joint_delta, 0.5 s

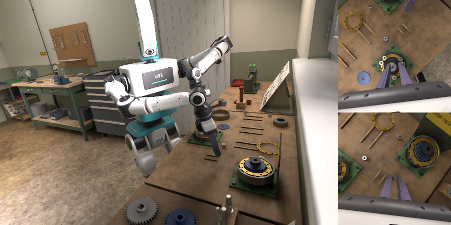R joints 82 12 -74 58 -101 84 -13, 618 -39 880, 14 21 -97, 84 -54 0, 19. L joints 120 28 -116 122 -87 65 82, 402 84 905, 23 -4 -97, -15 -99 0, 27. Torso joints 308. Base. Camera 1135 -564 1363, -80 48 -36, 56 82 -12

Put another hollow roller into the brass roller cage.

R501511494780489555778481 L512759436471538533046511
